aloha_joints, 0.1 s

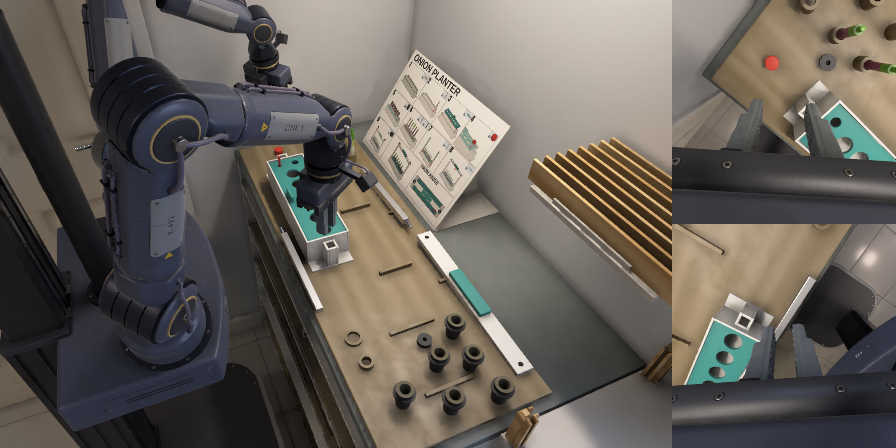R joints -41 17 -20 109 -14 63 83, 383 -113 215, 0 1 -100, -82 -58 -1, 16. L joints 17 12 3 103 -29 56 38, 428 372 191, 11 10 -99, 61 -79 -1, 39. Torso joints 582. Base. Camera 144 -745 854, 28 67 -69, 93 -38 0
[0.290, 0.207, 0.057, 1.795, -0.512, 0.979, 0.657, 0.36, -0.719, 0.303, -0.351, 1.894, -0.244, 1.098, 1.456, 0.15, 0.582, 0.000, 0.000, 0.000]

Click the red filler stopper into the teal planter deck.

[0.328, 0.292, 0.002, 1.843, -0.569, 0.794, 0.731, 0.36, -0.642, 0.223, -0.370, 1.897, -0.283, 1.150, 1.249, 0.15, 0.582, 0.000, 0.000, 0.000]
